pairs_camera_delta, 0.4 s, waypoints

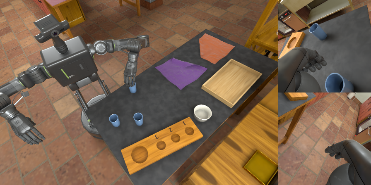R -531 203 805, 10 57 81, 69 55 -47, 96, tips 15 -12 123, 21 106 124, 4 106 125, -13 107 122, -28 104 102. L -58 -84 1013, 11 57 81, 35 -79 51, 68, tips 15 -5 125, 21 -89 125, 4 -89 125, -12 -89 122, -27 -91 109. Base. Camera 892, -10 -57 -81

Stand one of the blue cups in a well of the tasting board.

R: position x=-1 y=+0 z=+0 | L: position x=+1 y=+7 z=+10 rotation rx=-0.3 ry=-0.5 rz=+0.2 grip=+1 thumb thumb_x=+0 thumb_y=+0 thumb_z=+0 index index_x=+0 index_y=+0 index_z=+1 middle middle_x=+0 middle_y=+0 middle_z=+0 ring ring_x=+0 ring_y=+1 ring_z=+0 little little_x=+0 little_y=+0 little_z=+0
